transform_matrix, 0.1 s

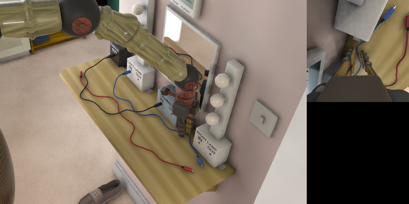R 676 -427 942, 14 -2 -99, -99 -10 -14, 17. Base. Camera -221 -862 1990, 61 40 -68, 60 -80 8
matrix: 0.093 -0.985 0.143 0.676 -0.995 -0.097 -0.022 -0.427 0.036 -0.140 -0.989 0.942; gripper: 0.017
base: 0.000 0.000 0.000

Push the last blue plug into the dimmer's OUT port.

matrix: 0.093 -0.986 0.142 0.676 -0.995 -0.097 -0.021 -0.427 0.034 -0.139 -0.990 0.940; gripper: 0.000
